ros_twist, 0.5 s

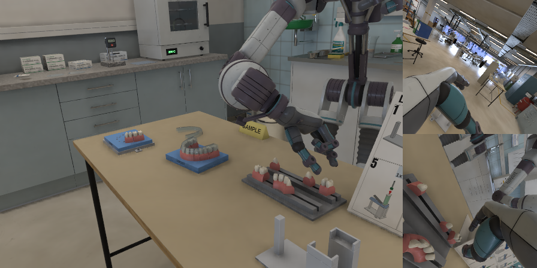R 682 138 99, 20 61 -77, -95 31 0, 24, tips 21 27 153, 22 89 155, 8 54 93. L 715 221 463, 43 -81 -39, -89 -45 -5, 119, tips 21 13 152, 30 -130 154, 6 -130 154. Camera 1411 376 449, -71 -61 -34, -64 77 -6

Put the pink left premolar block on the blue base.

right_twist: {linear: {x: 0.001, y: 0.014, z: -0.020}, angular: {x: 0.00, y: 0.00, z: 0.03}}
right_gripper: {position: 0.024}
right_thumb: {thumb_x: 0.000, thumb_y: 0.000, thumb_z: 0.000}
right_index: {index_x: 0.000, index_y: 0.000, index_z: 0.000}
right_middle: {middle_x: 0.000, middle_y: 0.000, middle_z: 0.000}
left_twist: {linear: {x: 0.000, y: 0.000, z: 0.000}, angular: {x: 0.00, y: 0.00, z: 0.00}}
left_gripper: {position: 0.119}
left_thumb: {thumb_x: 0.000, thumb_y: 0.000, thumb_z: 0.000}
left_index: {index_x: 0.000, index_y: 0.000, index_z: 0.000}
left_middle: {middle_x: 0.000, middle_y: 0.000, middle_z: 0.000}
